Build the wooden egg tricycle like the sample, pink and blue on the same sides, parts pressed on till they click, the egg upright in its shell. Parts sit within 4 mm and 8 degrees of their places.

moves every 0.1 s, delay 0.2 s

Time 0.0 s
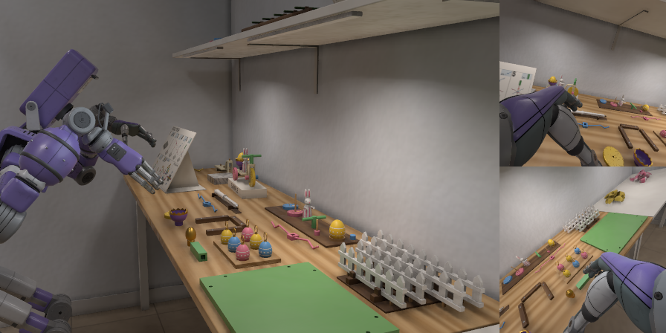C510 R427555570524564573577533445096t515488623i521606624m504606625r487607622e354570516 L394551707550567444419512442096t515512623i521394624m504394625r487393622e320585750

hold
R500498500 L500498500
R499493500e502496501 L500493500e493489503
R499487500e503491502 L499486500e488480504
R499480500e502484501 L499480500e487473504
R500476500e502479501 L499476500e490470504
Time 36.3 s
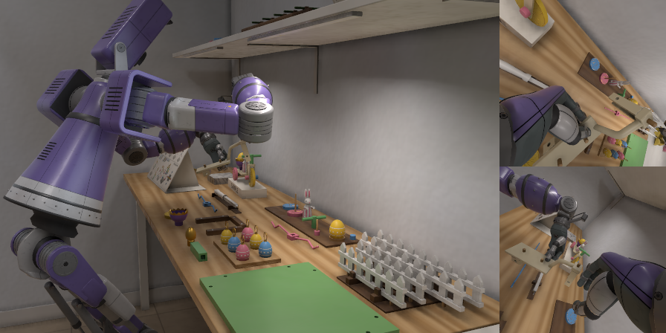C510 R501543663517598510497490599022t515530623i523566625m506568624r490540565e503520564 L476565689516516403451416478002t516461624i521442627m504446625r488448621e388556702

R532531465498508500500 L465501508512507495500
R532531465498509501500 L460502508514508493500
R532531466498509501500 L459502508515508493500
R532531465498509500500 L457503509516509493500
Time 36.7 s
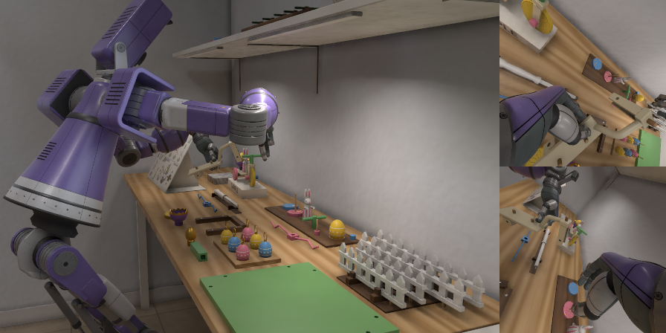C510 R516557647518598505511493599033t515523625i524571625m506571625r490540566e496519545 L463566691511530405443423470002t516461624i521442627m504446625r488448621e375559705

R533531465498509500500 L457502510516509493500
R532530466498508500500 L458503508515509493500
R533532465498508500500 L457502508515509493500
R532531465498509500500 L457502508515509493500
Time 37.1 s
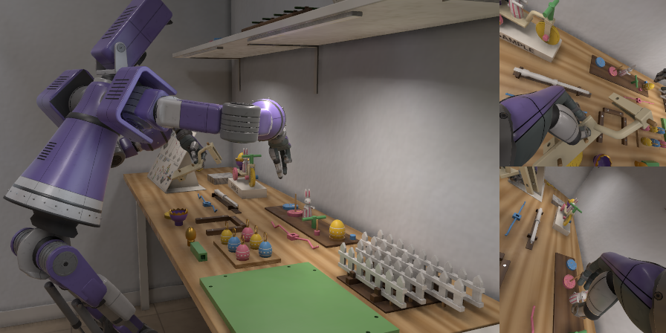C510 R527568634517598501522495597033t515523625i524571625m506571625r490540566e493518539 L448568695505547412433436462002t516461624i521442627m504446625r488448621e363559707

R531530466498509500500 L457502508515508493500
R530529467498508500500 L456503508515508493500
R527525471498507500500 L458503508515509494500
R521520477498506500500 L457503509515509494500
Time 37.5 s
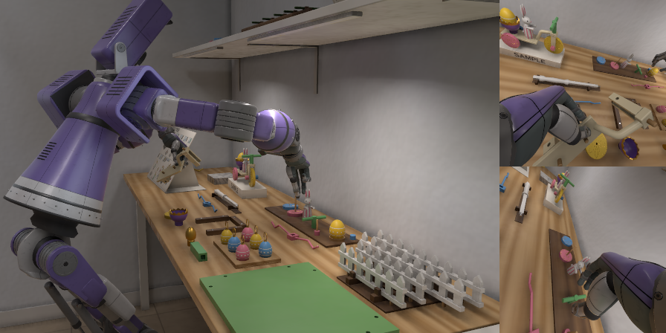C510 R541581619516599496534498594033t515523625i524571625m506571625r490540566e491517535 L430570699501566425422453458002t516461624i521442627m504446625r488448621e344558707

R514514485499504500500 L457503508515508493500
R508507492 L456503507515508493500
L456503507515509493500
L458503507515509493500
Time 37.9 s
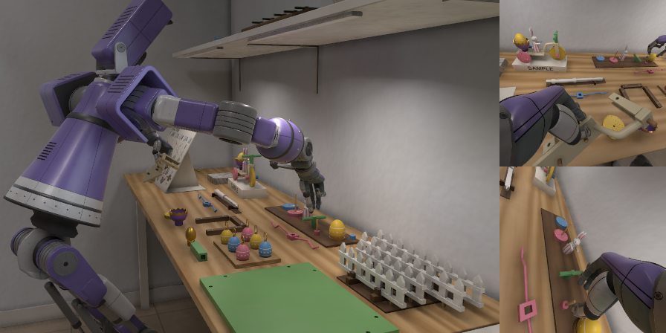C510 R550590609516599493542500591033t515523625i524571625m506571625r490540566e491518535 L410572703501582443413473459002t516461624i521442627m504446625r488448621e317549701

L457504507515509493500
L456504507515508493500
L455505507515508494500
R500500500 L454505508516508494500
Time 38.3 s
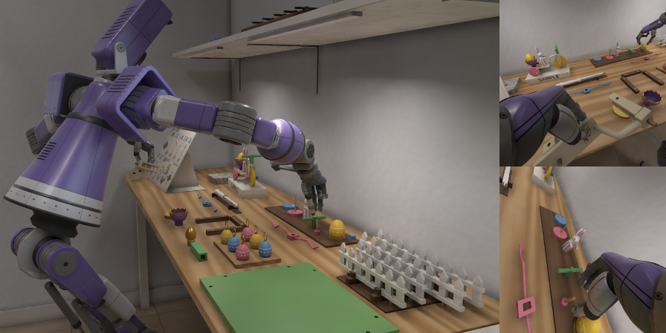C510 R550590609516599493542500591033t515523625i524571625m506571625r490540566e491518535 L395573707504592460407489466002t516461624i521442627m504446625r488448621e304546691

L456505507515508494500
L458505506514508494500
L462505506512507495500
L470504505510505496500
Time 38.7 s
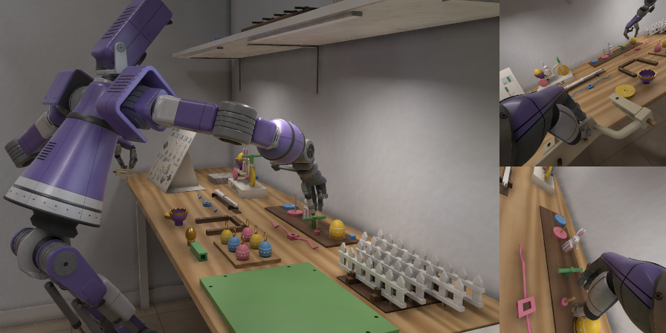C510 R550590609516598493542500591033t515523625i524571625m506571625r490540566e491518535 L377575711510598481403505476002t516461624i521442627m504446625r488448621e296554670

L479503503507504497500
L489502502
L496501501
hold
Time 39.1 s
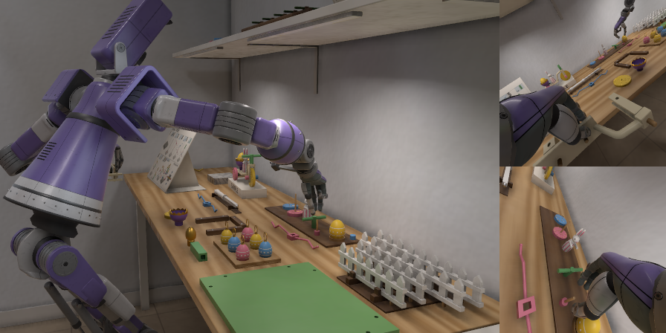C510 R550590609516598493542500591033t515523625i524571625m506571625r490540566e491518535 L364576713516599495402515485002t516461624i521442627m504446625r488448621e295558658

hold
R500510500
R501521500
R502533500
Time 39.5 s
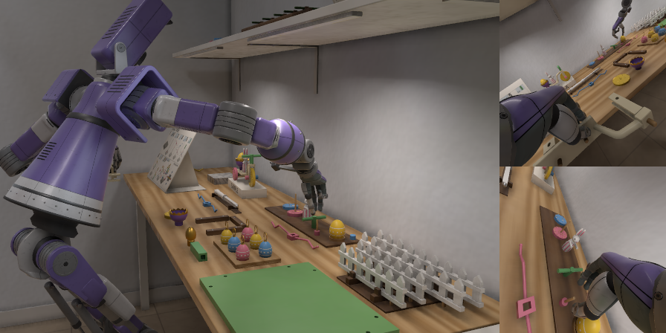C510 R550590609516598493542500591033t515523625i524571625m506571625r490540566e491518535 L363577713516599495402515486002t516461624i521442627m504446625r488448621e295558657

R504536500e505514512
R503532499e505511511
R504523499500501500500
R502514499
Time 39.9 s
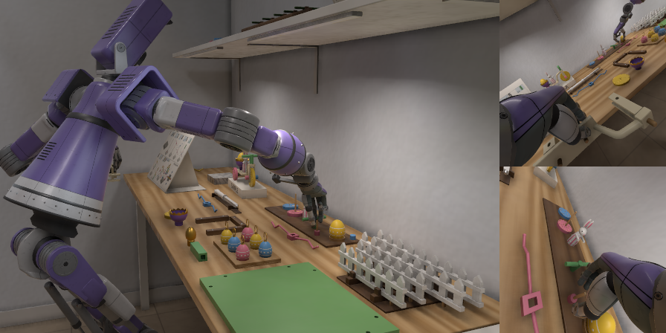C510 R551602609515599493542500591033t515523625i524571625m506571625r490540566e492523538 L363577713516599495402515486002t516461624i521442627m504446625r488448621e295558657

hold
hold
Rt500504500i500499500m500498500
Rt500506500i500496500m500495500
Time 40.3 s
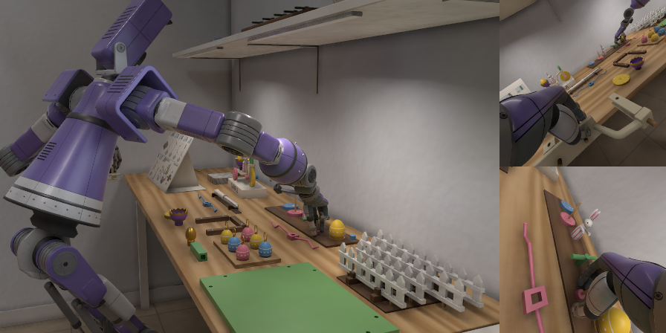C510 R552608609516599493543500591033t515523625i523570625m506571625r490540566e493525541 L363577713516599495402515486002t516461624i521442627m504446625r488448621e295558657

Rt500506500
Rt500505500i500496500m500495500
Rt500505500i500496500m500495500
Rt500504500i500495500m500495500
Rt500505500i500495500m500495500
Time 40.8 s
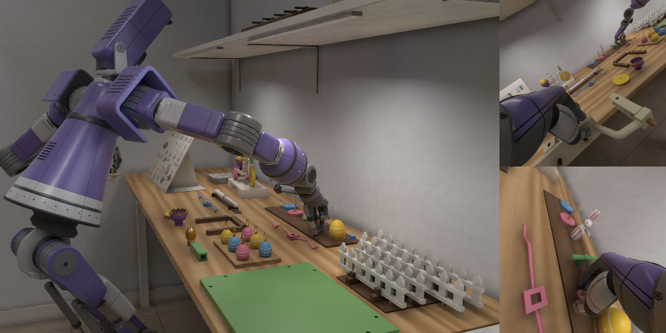C510 R552608609516599493543499590022t515530625i524568625m506565625r490540566e493525541 L363577713516599495402515486002t516461624i521442627m504446625r488448621e295558657

Rt500505500i500495500m500495500
Rt499505500i500494500m500495500
Rt499500500i500494500m500501500
Rt500503499i500497499m500499499
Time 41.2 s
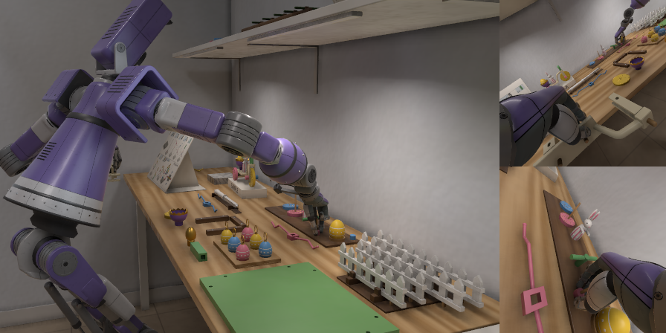C510 R552608609516599494543499590013t516534625i524565626m506560625r490540566e493525541 L363577713516599495402515486002t516461624i521442627m504446625r488448621e295558657

Rt501508497i499496498m500497498r500500499
Rt502513496i499495498m500494498r500500497
Ri499494498
Rt501510497r500500497
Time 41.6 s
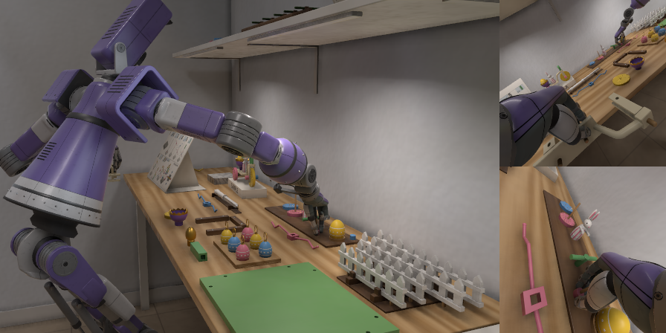C510 R552608609516599494543499590011t515535625i524563626m506559625r490540566e493525541 L363577713516599495402515486002t516461624i521442627m504446625r488448621e295558657

Rr500500497
Rm499497499
Rr500500497
hold
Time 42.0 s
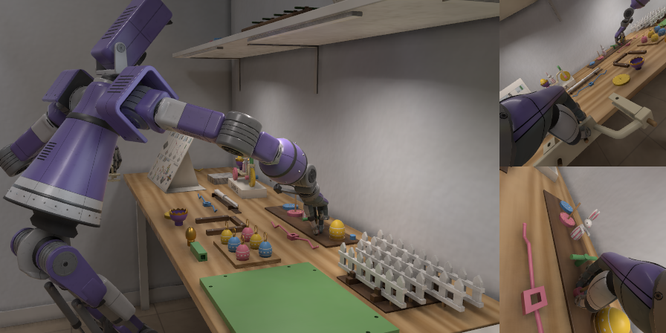C510 R552608609516599493543499590009t515537624i524564626m507557625r490540562e493525541 L363577713516599495402515486002t516461624i521442627m504446625r488448621e295558657

R499501498r500501497
R499491498
R498479500
R493466506500499500500t501508498i499493498m501498499r500501498
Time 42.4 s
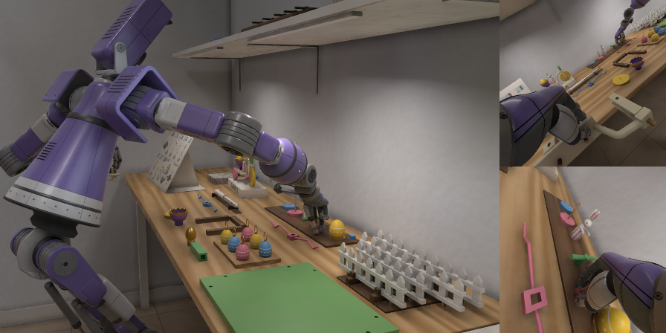C510 R552608609516599493543499590008t515537624i524564626m506557625r490541559e493525541 L363577713516599495402515486002t516461624i521442627m504446625r488448621e295558657

R483463513500498500500t501506498i499494498m501499499r500501499
R469473521500496500500
R458487529500495501500
R452497534500494501500t501508498
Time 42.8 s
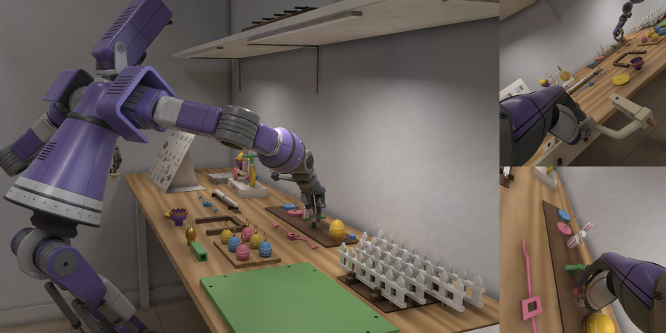C510 R549597611516599493541500591009t515537624i524564625m506557625r490542556e492520537 L363577713516599495402515486002t516461624i521442627m504446625r488448621e295558657

R452500534500495501500t501509497i498493498m500498499r500501500
R451500534501495501500t502510497m500497499
R452500534501494501500
R452500534501494501500r500500499
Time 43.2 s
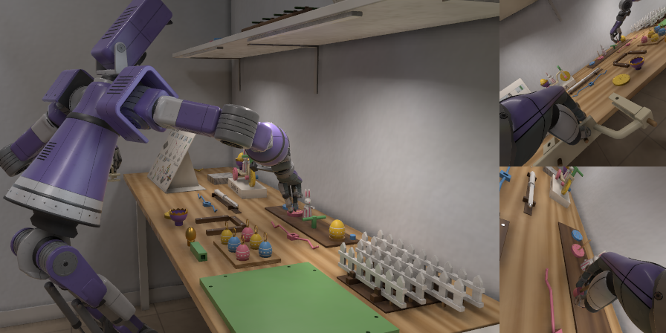C510 R531593624516599494535500594009t515537624i524563625m506557624r490542556e492521538 L363577713516599495402515486002t516461624i521442627m504446625r488448621e295558657

R452501534501494501500
R451501534501495501500e507518523
R451500534500494501500e507520528
R452499534500494500500e506522532
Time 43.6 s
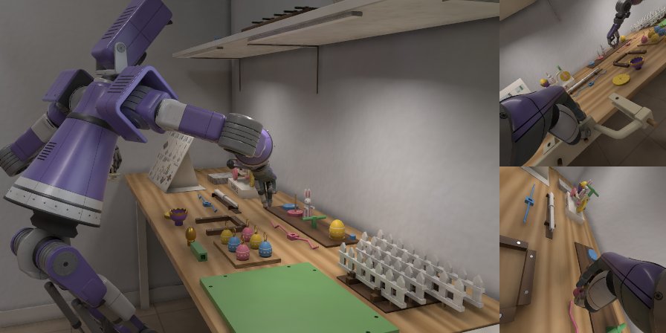C510 R508593640515599497526499597009t516537624i524564625m507557625r490543556e495529546 L363577713516599495402515486002t516461624i521442627m504446625r488448621e295558657

R452501533500495501500e504526534
R452500533501495501500e502526538
R451500534501494501500e500526541
R453500534501494500500e497525544
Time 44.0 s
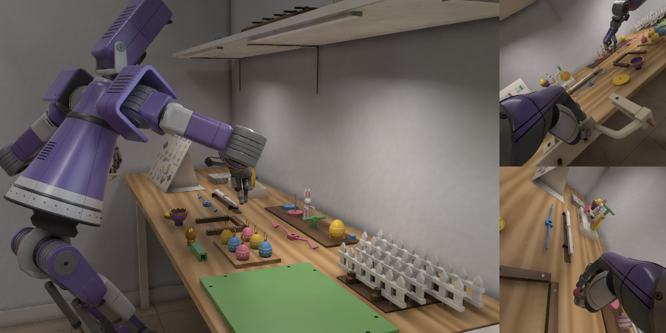C510 R488593654514599498519499598009t516537624i524564625m507557625r490543556e497539560 L363577713516599495402515486002t516461624i521442627m504446625r488448621e295558657

R452500533501494500500e494524547
R451500534501495500500e491523549
R452500533500495501500
R452500534500494501500
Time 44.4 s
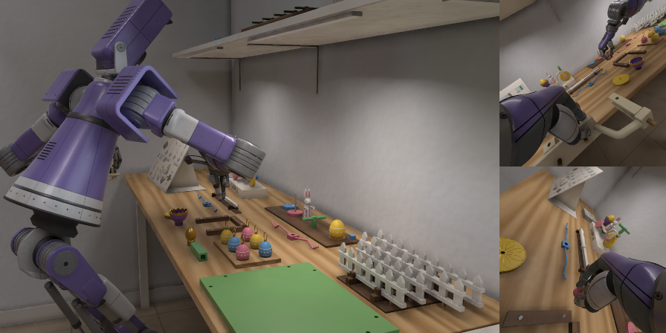C510 R471593666514599500511498599009t516537624i524564625m507557625r490543555e496547574 L363577713516599495402515486002t516461624i521442627m504446625r488448621e295558657

R452500534501494501500
R453500533501495500500e478512548
R451500534501495500500e476509549
R452499534501494500500
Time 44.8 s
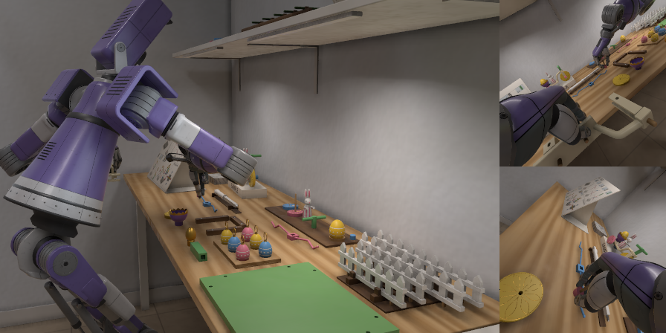C510 R449593682513599502503497600009t516537624i524564625m507557625r490543555e487556600 L364577713516599495402515486002t516461624i521442627m504446625r488448621e295558657

R452501533501494501500
R455507531501495501500
R459517528501495501500
R471528520e476509516
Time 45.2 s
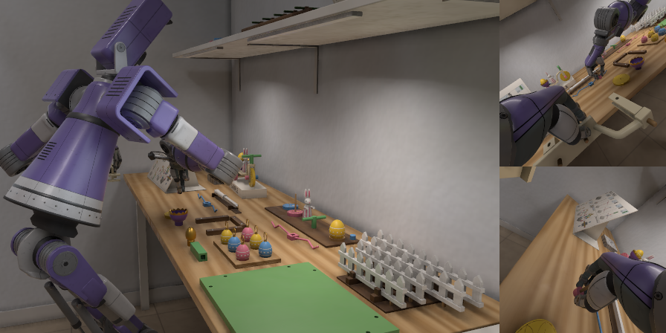C510 R432593694513599504496497600009t516537624i524564625m507557625r490543555e478558614 L363577713516599495402515486002t516461624i521442627m504446625r488448621e295558657

R484535511t500509497m500498499
R495532503
R499524500
R500512500
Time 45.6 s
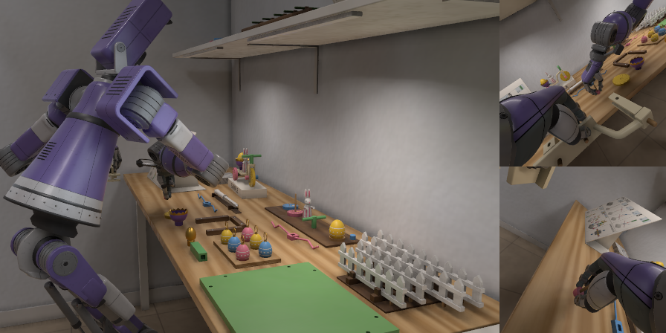C510 R419603703512599504492497600009t516537624i524564625m507557625r490543555e468562622 L363577713516599495402515486002t516461624i521442627m504446625r488448621e295558657

R500505500500499500500
hold
hold
Rt501507498i499494499m500498500
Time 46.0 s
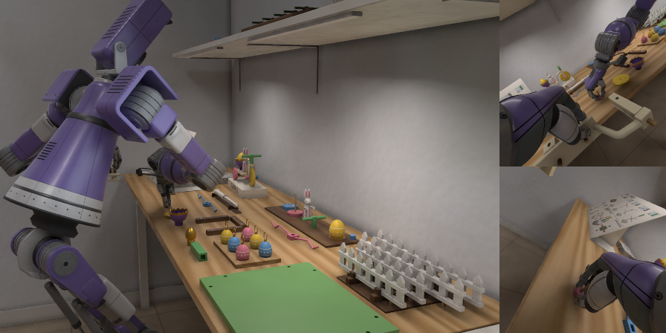C510 R418610703512599505491496600009t515537624i524564625m507557625r490543555e466564620 L363577713516599495402515486002t516461624i521442627m504446625r488448621e295558657

Rt500502500i500498500m500499500
Rt500499500i500501500m500501500
Rt500499500
Rt500498500i500502500m500503500
